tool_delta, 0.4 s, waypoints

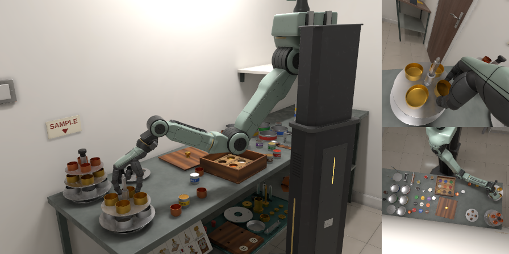R -256 552 1070, 1 98 -18, -100 0 -7, 29, tips 19 22 149, 19 87 150, 8 54 76, -14 51 67. Camera 657, -1 28 96, 100 4 0

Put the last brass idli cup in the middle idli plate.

R502500487500500500504t500496500i500504500m500500500r500500500
